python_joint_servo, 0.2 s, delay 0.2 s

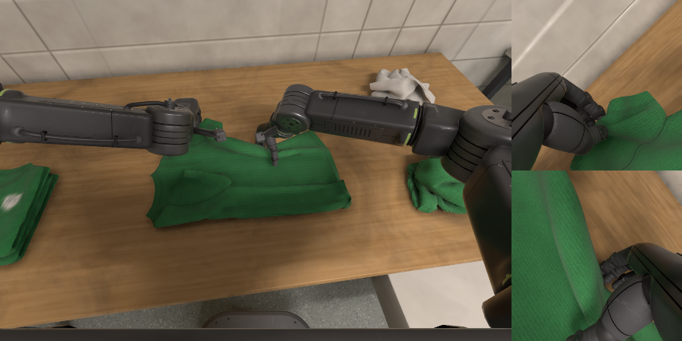R joints 77 28 -94 93 62 -59 48, 536 -30 824, -20 -3 -98, 88 43 -19, 70, tips 12 -2 104, 18 80 106, 3 81 106, -11 80 103, -23 82 89. L joints 97 43 -114 121 27 -75 102, 545 142 913, 30 5 -95, -95 -9 -30, 0, tips 12 -39 102, 19 -49 106, 4 -48 105, -10 -41 102, -24 -43 92. Torso joints 674. Base. Head 0 55. Camera 126 0 1333, 57 0 -82, 0 -100 0
right.servo_j([1.352, 0.492, -1.646, 1.625, 1.075, -1.035, 0.832])
right.gripper.move(0.070)
right.move_thumb(0.012, -0.002, 0.104)
right.move_index(0.018, 0.080, 0.106)
right.move_middle(0.003, 0.081, 0.106)
right.move_ring(-0.011, 0.080, 0.103)
right.move_little(-0.023, 0.082, 0.089)
left.servo_j([1.687, 0.750, -1.984, 2.118, 0.466, -1.313, 1.773])
left.gripper.move(0.000)
left.move_thumb(0.012, -0.039, 0.102)
left.move_index(0.019, -0.049, 0.106)
left.move_middle(0.004, -0.048, 0.105)
left.move_ring(-0.010, -0.041, 0.102)
left.move_little(-0.024, -0.043, 0.092)
torso.move(0.674)
base.move(0.000, 0.000, 0.000)
head.move(-0.001, 0.960)

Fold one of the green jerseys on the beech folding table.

right.servo_j([1.348, 0.585, -1.639, 1.677, 1.095, -1.023, 0.785])
right.move_ring(-0.011, 0.081, 0.103)
left.servo_j([1.688, 0.750, -1.984, 2.119, 0.466, -1.314, 1.773])
left.move_thumb(0.017, -0.063, 0.089)
left.move_index(0.016, -0.029, 0.097)
left.move_middle(0.004, -0.039, 0.102)
left.move_little(-0.023, -0.043, 0.092)
